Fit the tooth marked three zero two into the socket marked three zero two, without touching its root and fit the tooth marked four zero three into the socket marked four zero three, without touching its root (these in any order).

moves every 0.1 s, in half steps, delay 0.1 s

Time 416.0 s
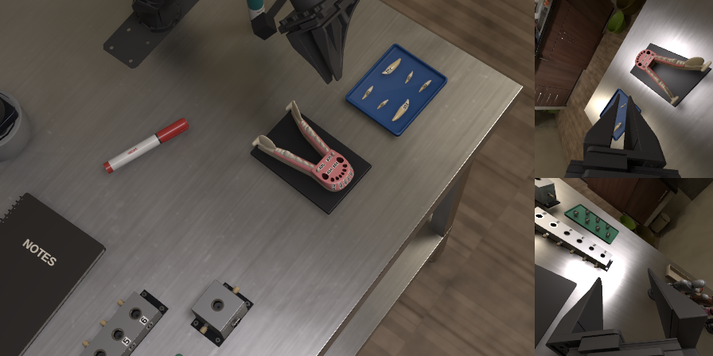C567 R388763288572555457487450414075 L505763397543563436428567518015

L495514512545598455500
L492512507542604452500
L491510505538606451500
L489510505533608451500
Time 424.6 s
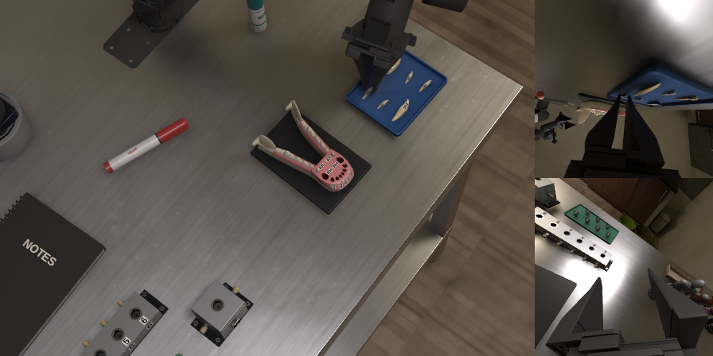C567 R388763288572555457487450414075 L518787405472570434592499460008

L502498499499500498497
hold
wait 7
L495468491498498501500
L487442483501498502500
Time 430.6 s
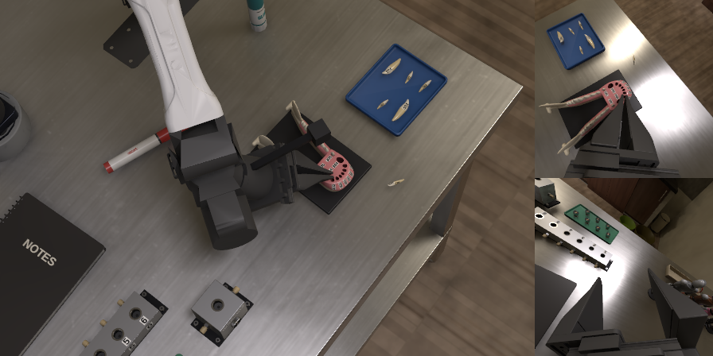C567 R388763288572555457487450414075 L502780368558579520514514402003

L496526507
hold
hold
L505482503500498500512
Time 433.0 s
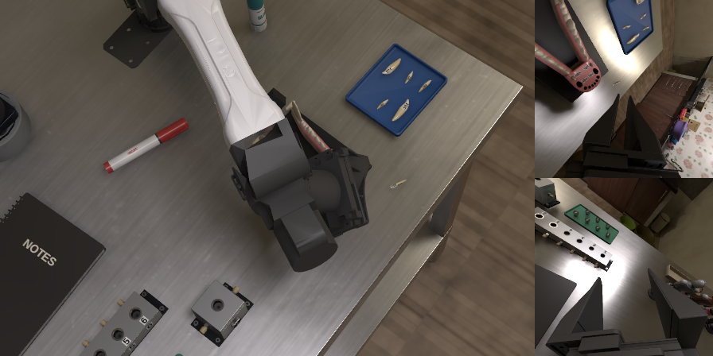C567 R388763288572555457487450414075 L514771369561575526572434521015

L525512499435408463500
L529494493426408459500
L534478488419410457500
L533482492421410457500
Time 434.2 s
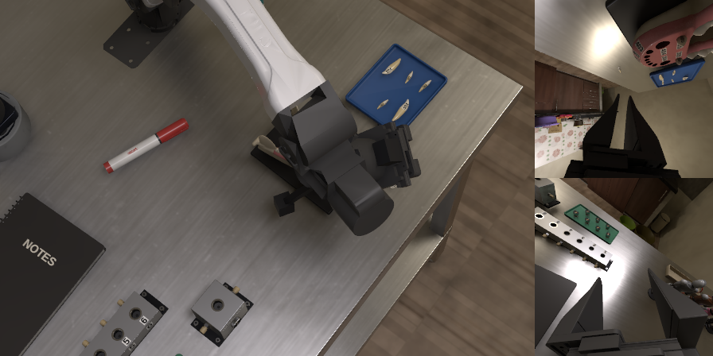C567 R388763288572555457487450414075 L523777369563572530471485595015

L526564511473458479500
L520564511486472487500
L516558512
L514546511498488494500
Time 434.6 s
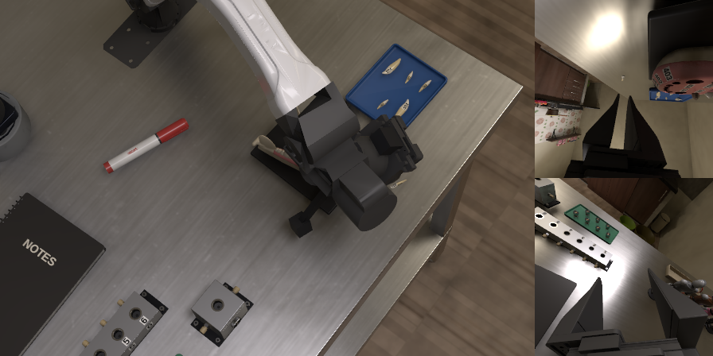C567 R388763288572555457487450414075 L524782370562571532457497590015

hold
hold
hold
L507522510
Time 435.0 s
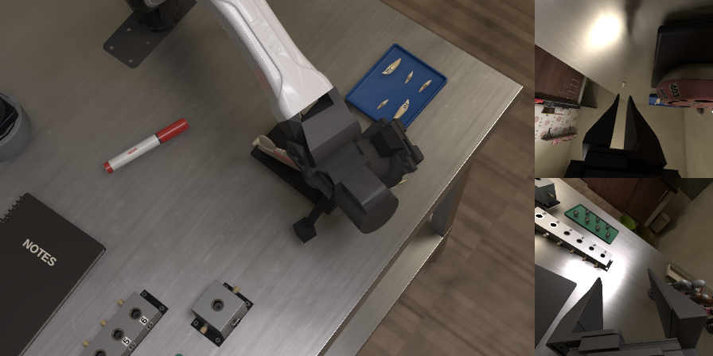C567 R388763288572555457487450414075 L525785369562571532454500589015

hold
L506522513506496498500
L505522511
L507522510
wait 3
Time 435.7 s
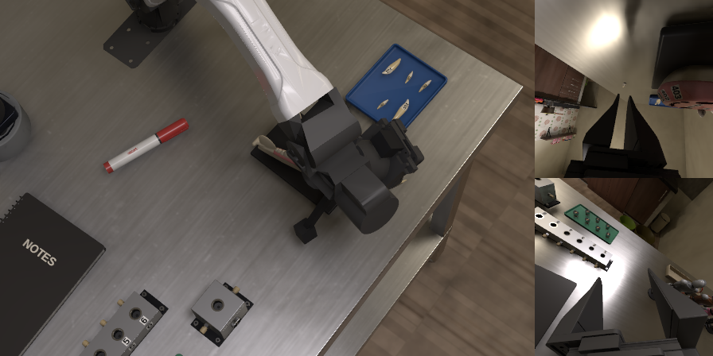C567 R388763288572555457487450414075 L525785369562571532454499589015

hold
L502528501503498497500
L498538494503500495500
L498546492501502496500
L498552499
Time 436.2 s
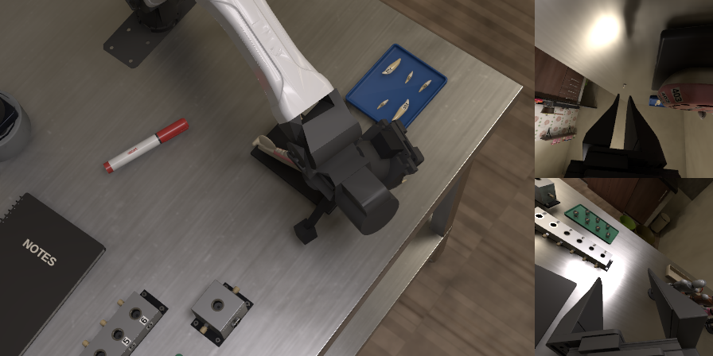C567 R388763288572555457487450414075 L525786369563571532455500589015

L497550503
L499542502505500496500
hold
hold
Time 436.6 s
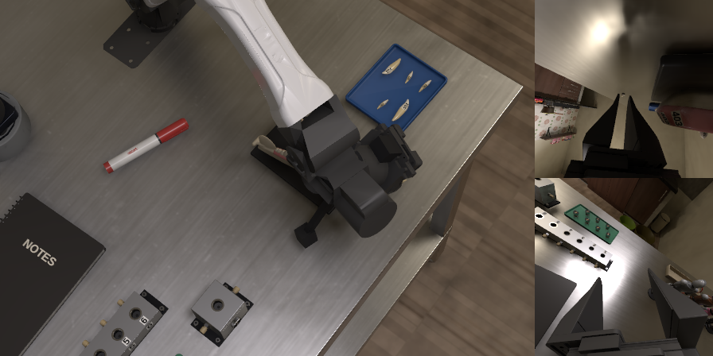C567 R388763288572555457487450414075 L525790369563571531455501589015

L499526502
hold
hold
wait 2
L502506499501500498495
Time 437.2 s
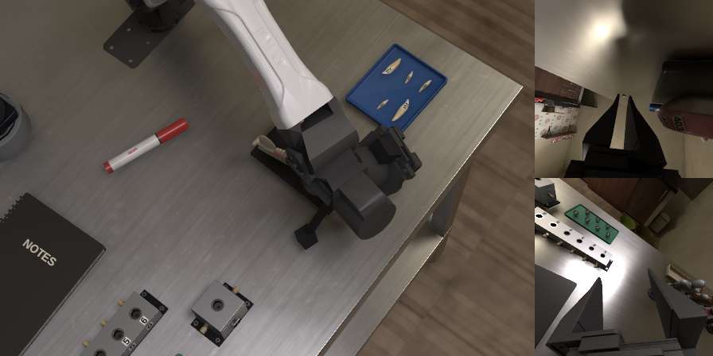C567 R388763288572555457487450414075 L525790368564570531455501589015

L507490496499500496492
L507486496
L507486496498500494497
hold
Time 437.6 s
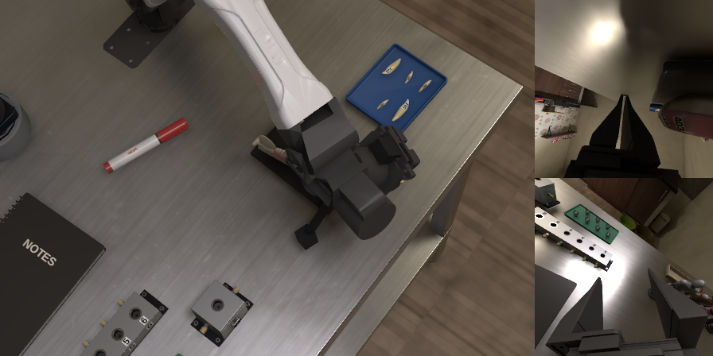C567 R388763288572555457487450414075 L525790368564570531455501589004

hold
L507488496499500496509
hold
hold
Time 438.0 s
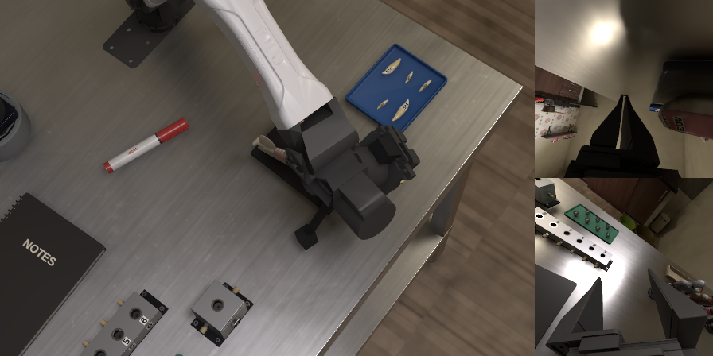C567 R388763288572555457487450414075 L525790368564570531455501589005

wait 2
L496460499497498497500
L484432503496494499500
L470410496481490512500
L460388485461484522500
L457378473441476532500
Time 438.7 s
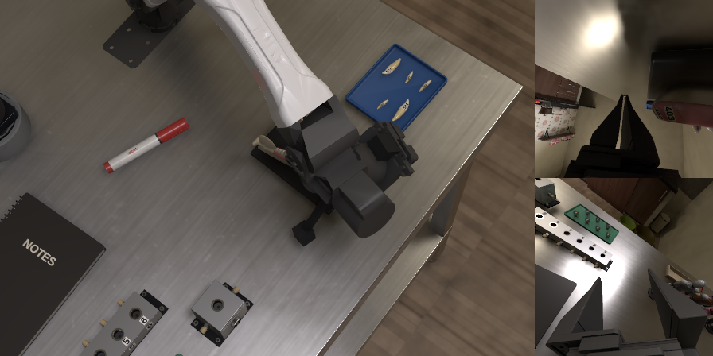C567 R388763288572555457487450414075 L523786369561573532453501588005

L454384472426468538500
L450412486424462547500
L446440499427458555500
L448456494425460557500
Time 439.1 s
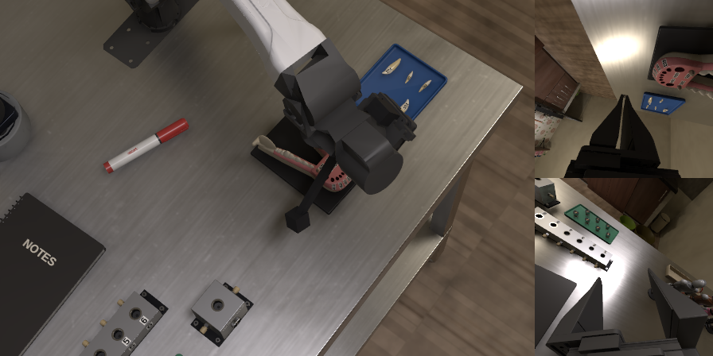C567 R388763288572555457487450414075 L520773367549586516442518580005

L451462483421460557500
L454464478421460557500
L459458474419460557500
L464454471418460553500
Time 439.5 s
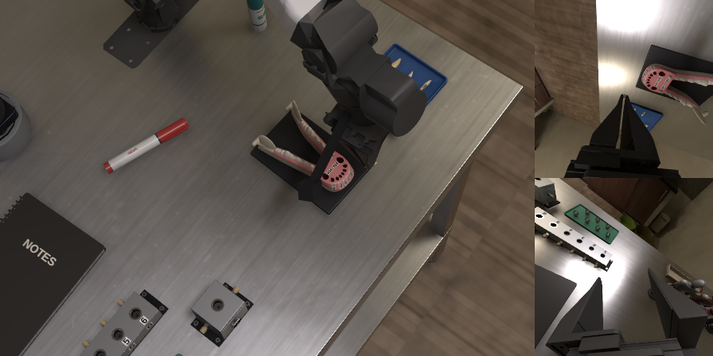C567 R388763288572555457487450414075 L514770368523597492422523558005

L469450472418460553500
L469452474418462553500
L472452475420462553500
L472462481423464550500
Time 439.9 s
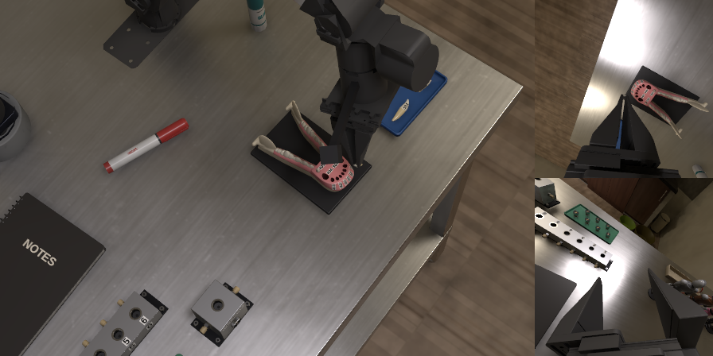C567 R388763288572555457487450414075 L511768368504593465408517535005

L472474489429466548500
L468490497441472540500
L468506499456480534500
L469520493470488526500
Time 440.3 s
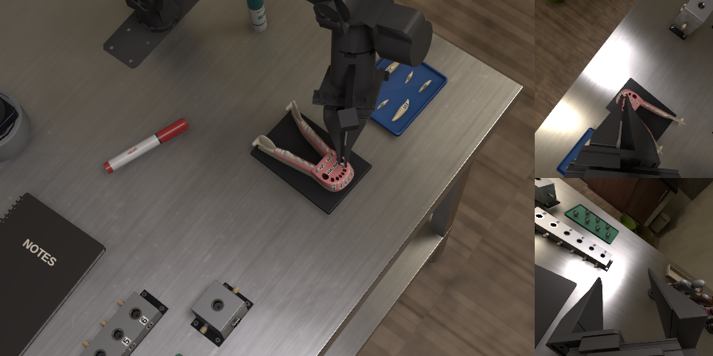C567 R388763288572555457487450414075 L506770369492582444402502518005

L471528486481496520500
L478520483
hold
L493510490493500506500
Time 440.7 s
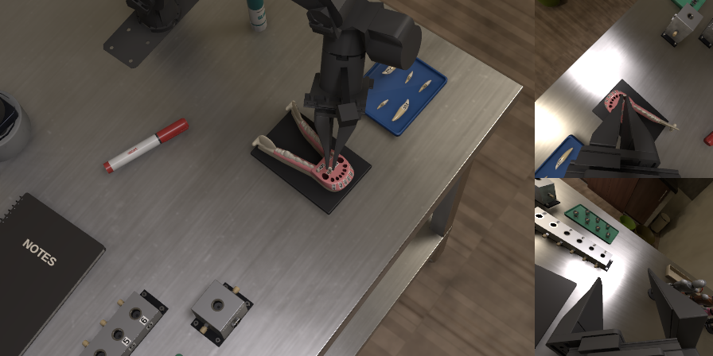C567 R388763288572555457487450414075 L502773369488578439401497516005

hold
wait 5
L493516496495502506500
L495520497493504506500
L496526499493506506500
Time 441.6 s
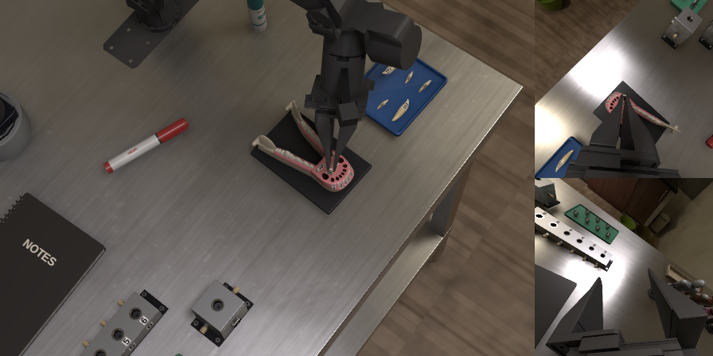C567 R388763288572555457487450414075 L503773368488577437401498516005

L494532500494506508500
hold
L494522500
hold
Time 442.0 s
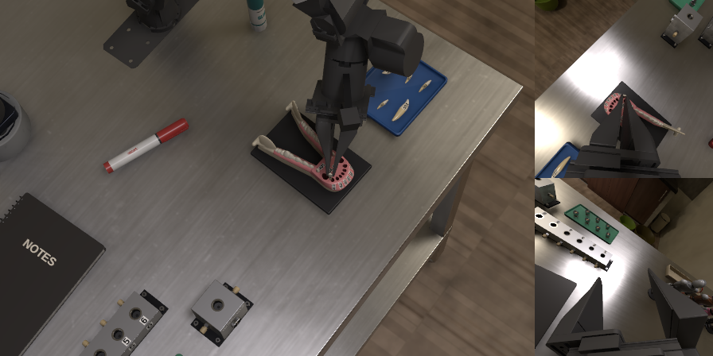C567 R388763288572555457487450414075 L503776368486576437402496518005

hold
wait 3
L500514506499500504500
L502518508499498504500
L503518510
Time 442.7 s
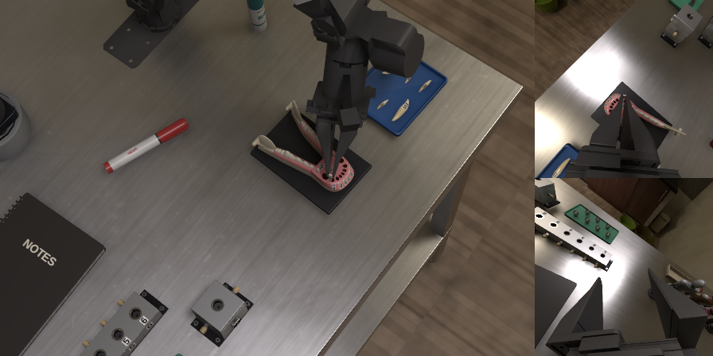C567 R388763288572555457487450414075 L503776368486576437402497518005

hold
hold
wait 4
L494512500498502507500
L493508496496502507500
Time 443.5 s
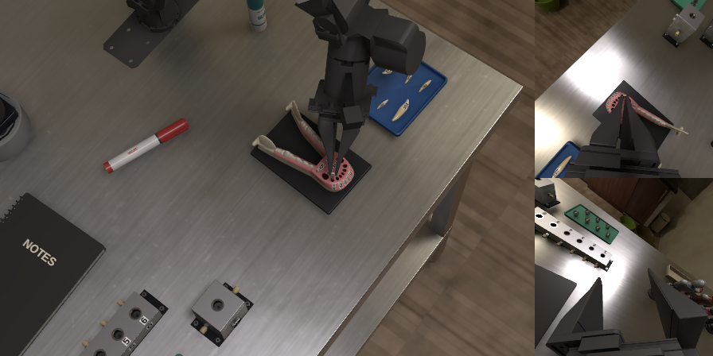C567 R388763288572555457487450414075 L504776368486576437402497517005

L493506496
L493504496496502507500
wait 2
L496512501497500505500
L499520504499498504500
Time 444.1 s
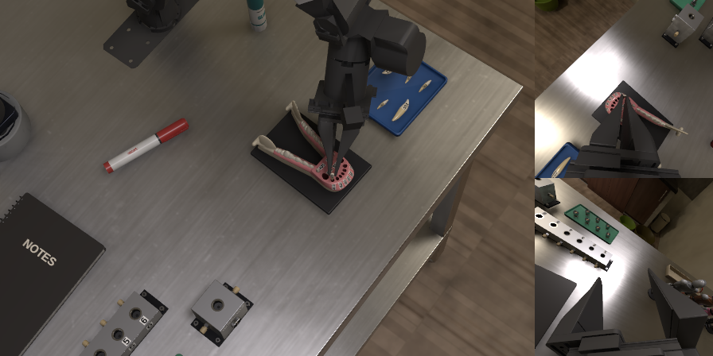C567 R388763288572555457487450414075 L503776368486576436402496517005

L500524506
L498528507
L498530507
L496526507
hold
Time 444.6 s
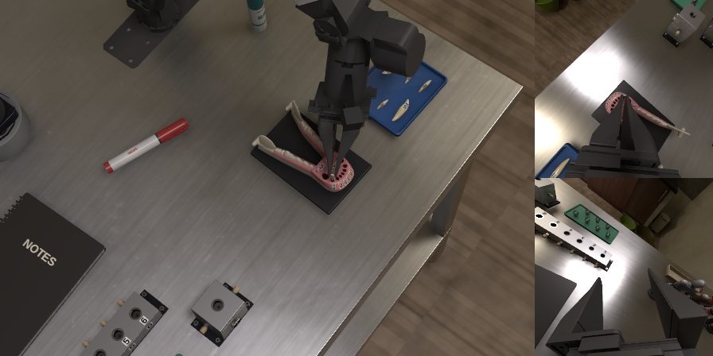C567 R388763288572555457487450414075 L504777368486575436402496517005

L496524507
hold
hold
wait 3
L497514505503500503514
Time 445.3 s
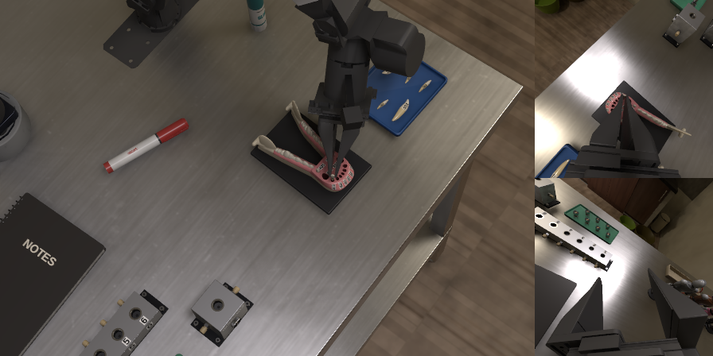C567 R388763288572555457487450414075 L504777368486575435402497517005

L499506502500500500500
L501504502
L501502502
L499490496
L498476492499498498500
L491476492502498501500
L488476493505500503500
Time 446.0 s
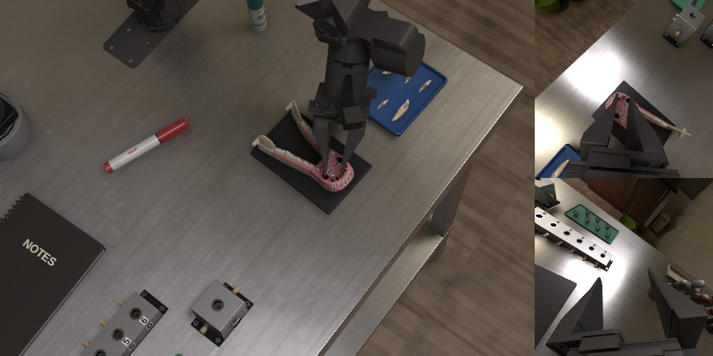C567 R388763288572555457487450414075 L503777368486575435402497517019

L488480495501514504500
L490484495496528501500
L497486497494536500500
L496494499492542500500
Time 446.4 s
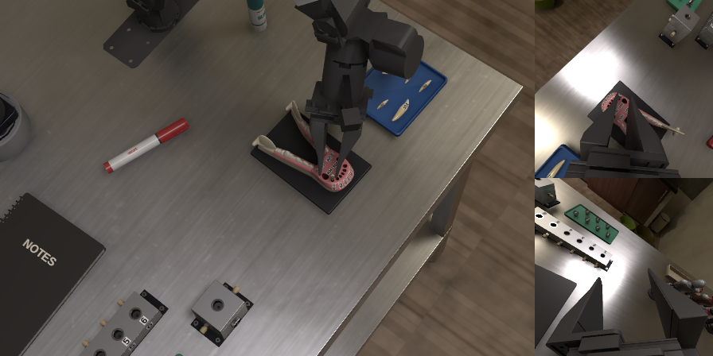C567 R388763288572555457487450414075 L502775367483575437402496521019

L487506504493542506500
L481506508495542506500
L481508508501544504500
L483510505504544499500
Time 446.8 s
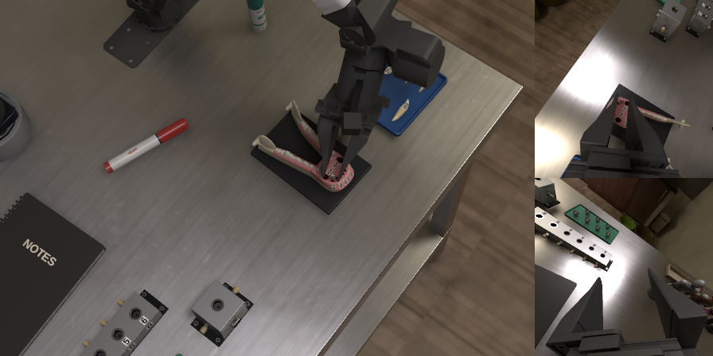C567 R388763288572555457487450414075 L503776367473575440407497538019

L484512503504542499500
L487514504504540499500
L489516505506534500500
L493516504506530500500
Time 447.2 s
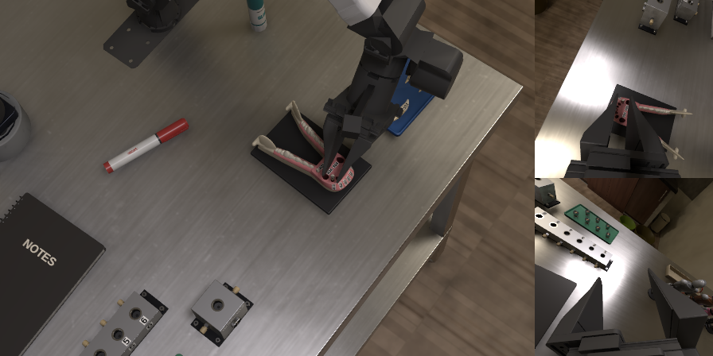C567 R388763288572555457487450414075 L503776366465575444414498551019

L494514502504524501500
L496514501504520501500
hold
hold
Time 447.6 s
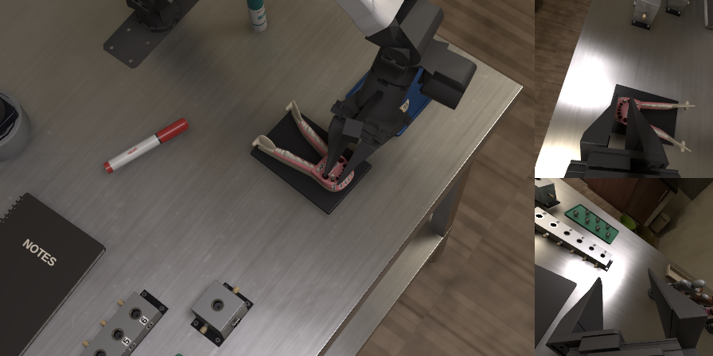C567 R388763288572555457487450414075 L503776366460575448420498560019

hold
hold
hold
L498512501504504499500
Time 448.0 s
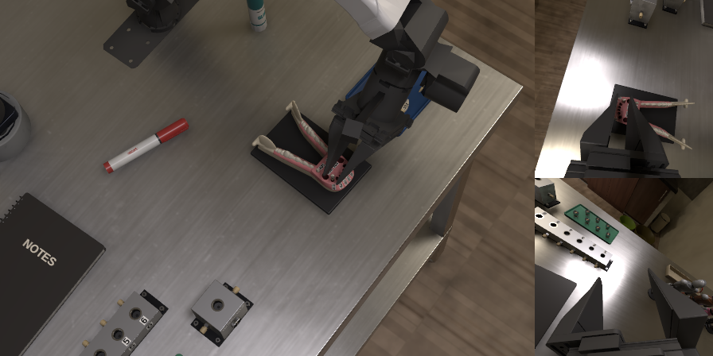C567 R388763288572555457487450414075 L503776366458575449421498561019

hold
hold
L500496500499500502500
L502484501494496508500
L502482501494494508500
L502482501
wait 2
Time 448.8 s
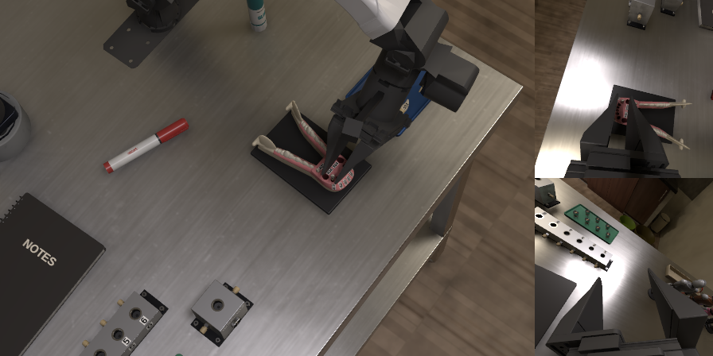C567 R388763288572555457487450414075 L503776367458574448421497561019

L502490499497498503491
L499494498498500501488
L499496498
L499496498498500501497
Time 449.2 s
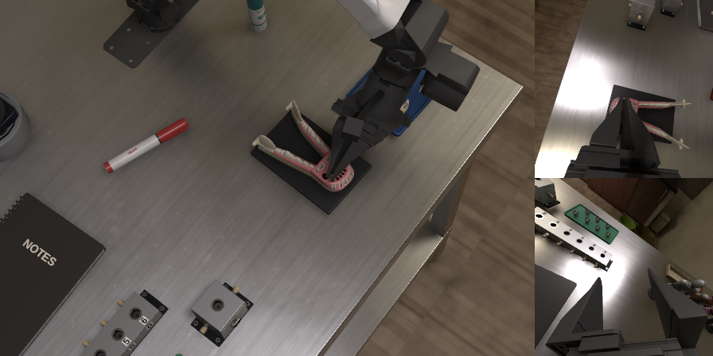C567 R388763288572555457487450414075 L503776367458574448420497561005

hold
L502494499498498501500
L509488495496490499509
L516482489491480496500
L517480489491472496500
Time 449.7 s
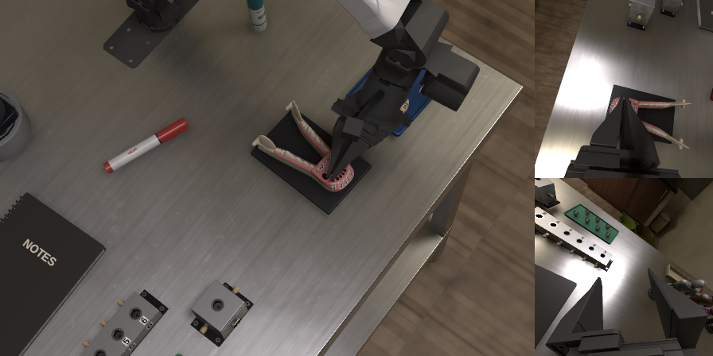C567 R388763288572555457487450414075 L503776367458574448420497560005

L518478491490466495500
L521476492490464495500
L521476492491462496500
L519478492491462498500
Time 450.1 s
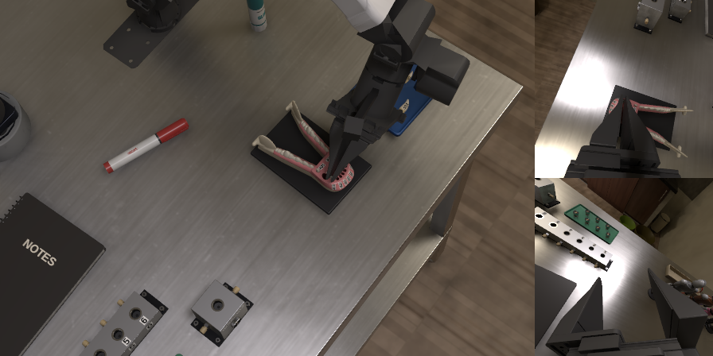C567 R388763288572555457487450414075 L503776366464574443414498550005

L517480495491462498500
L511488495496464495500
L507496496502468493500
L501498498503474495500
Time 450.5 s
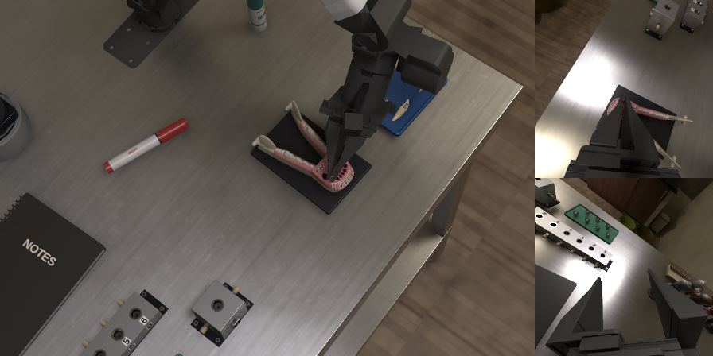C567 R388763288572555457487450414075 L503776366472573438408498539005

L498500501505478494500
hold
L499500502
hold
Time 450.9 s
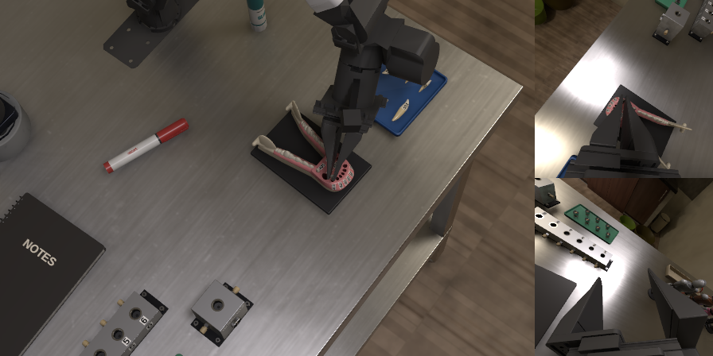C567 R388763288572555457487450414075 L503776366479573435404498529005

hold
hold
hold
hold
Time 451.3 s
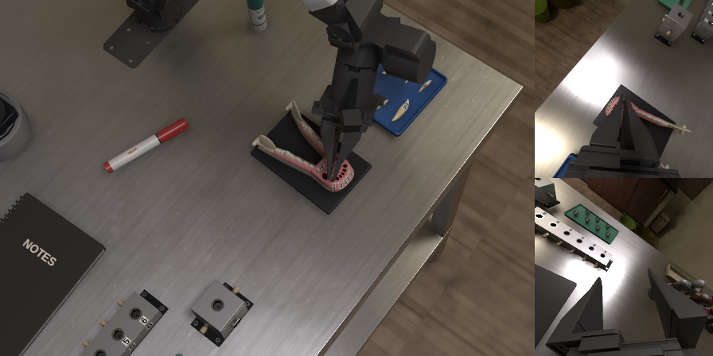C567 R388763288572555457487450414075 L503776366480573435404498527005

L501500502500504500500
L501502504497510503500
L502506506497512505500
L504512505
L498526507500510506500
L495540510502506506500
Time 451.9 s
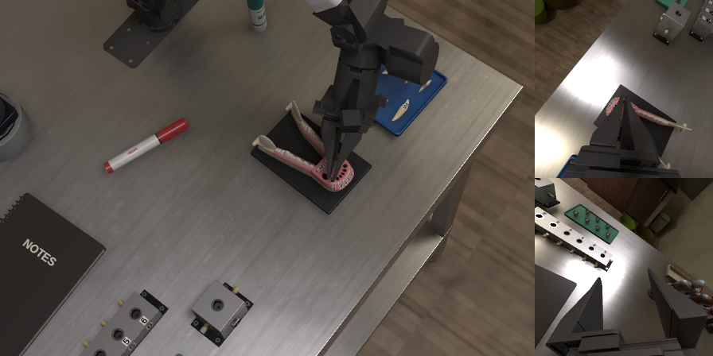C567 R388763288572555457487450414075 L503776366477573435405498531005

L492550515507504504500
L491556519512502505500
L488564524518502505500
L488570529523500506500
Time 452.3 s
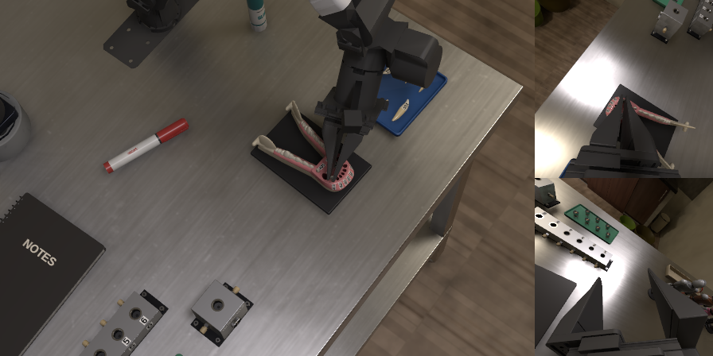C567 R388763288572555457487450414075 L503777367476572435405498532005

L488572529
hold
hold
hold
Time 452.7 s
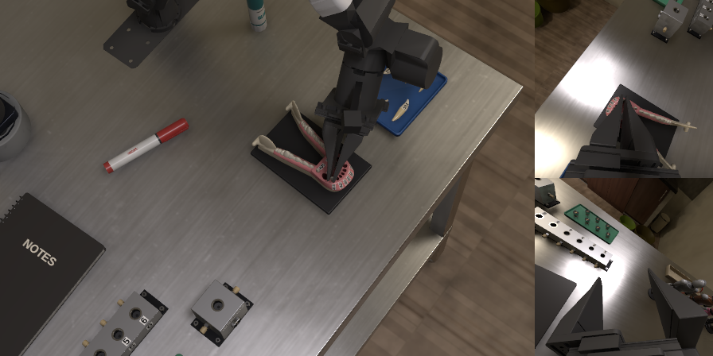C567 R388763288572555457487450414075 L503778367476572435405498533005

hold
hold
hold
hold
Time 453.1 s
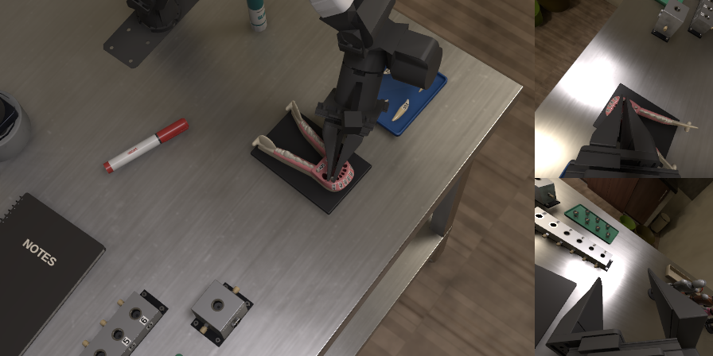C567 R388763288572555457487450414075 L503779367476573436405497532005

hold
L496512509508500500500
L505474496498500494500
L507466494496500493500
L508466493
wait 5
L505480496498500494510
L503490497499500496500
L499492498
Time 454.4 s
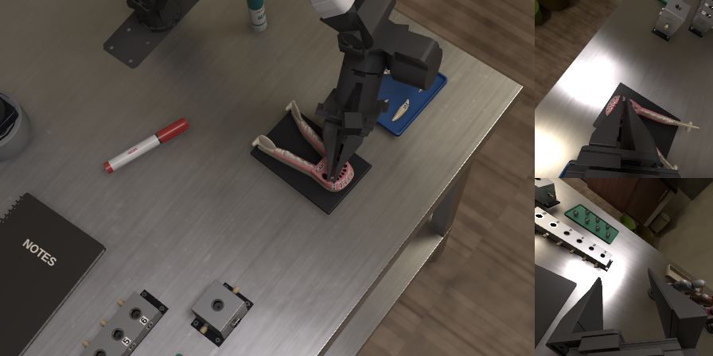C567 R388763288572555457487450414075 L503778366476572435406498533015

hold
L500484500
L500474500
L498466501499500498500
L497458503500500500500
L495444512499504498500
L497436524502510493500
